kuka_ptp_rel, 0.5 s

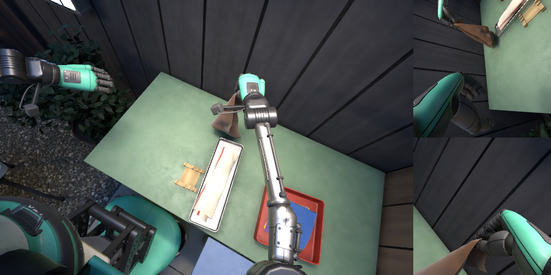R joints 100 59 -101 87 85 -21 10, 668 -242 1060, 40 19 -90, 82 36 44, 0, tips 16 42 125, 24 50 126, 3 48 126, -12 47 122, -27 49 109. L joints 50 71 -42 131 62 -61 -15, 468 196 1029, 43 23 -87, -47 88 0, 52, tips 15 -13 125, 21 -80 125, 4 -81 125, -12 -81 122, -27 -82 109. Torso joints 286. Base. Camera 238 -305 1560, 41 15 -90, 45 -89 5

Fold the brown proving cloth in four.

R: PTP_REL {A1 6.66, A2 -4.16, A3 2.91, A4 5.72, A5 -11.23, A6 -13.23, A7 17.12}
L: GRIP(52.2)
